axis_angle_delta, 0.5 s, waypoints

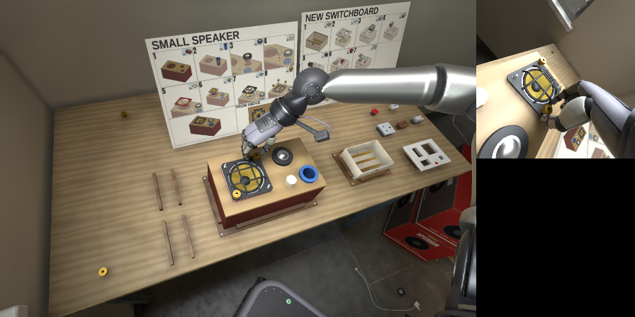R 444 -256 143, -1 0 -100, 56 83 -1, 15, tips 13 20 104, 13 59 105, 5 36 62, -8 34 55. Base. Camera 338 49 630, 23 -47 -85, -82 -56 9

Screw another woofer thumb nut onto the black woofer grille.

position: -0.1 0.2 0.1; rotation: 0.09 -0.09 0.99 4.0; gripper: 1.5; thumb: 0.0 -0.1 0.0; index: 0.0 0.0 0.0; middle: 0.0 0.0 0.0; ring: 0.0 0.0 0.0
base: 0.0 0.0 0.0
